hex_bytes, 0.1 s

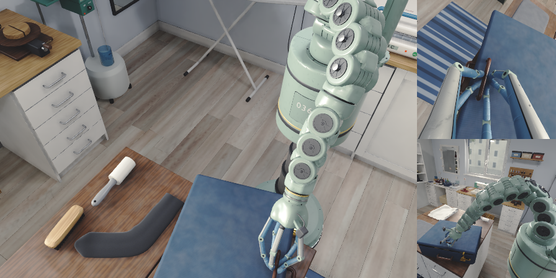R 172 918 360, -21 84 -50, -63 28 73, 6, tips 0 -18 190, 5 -2 192, 4 6 192, -1 2 190, -11 -3 190. Camera 1106, 0 75 66, 100 0 0

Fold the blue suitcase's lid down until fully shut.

7E780A82E7EB8097F3E5F80080D7F6800800800800800800800800800800800800
